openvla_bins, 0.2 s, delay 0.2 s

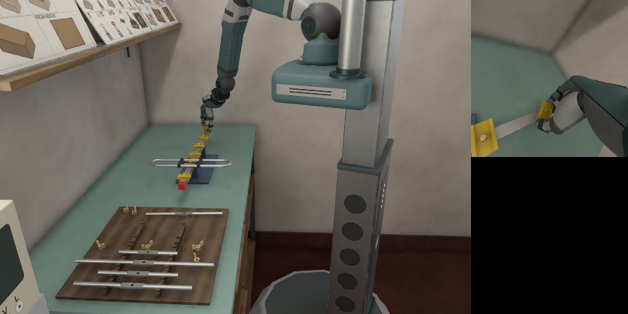R -123 -131 1692, -6 94 34, -51 -32 79, 22, tips 15 21 125, 15 71 125, 6 45 63. Base. Camera 623, -3 -92 -39

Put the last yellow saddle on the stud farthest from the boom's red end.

127 128 128 145 103 100 19 128 128 128 128 128 128 128 128 128 128 128 128
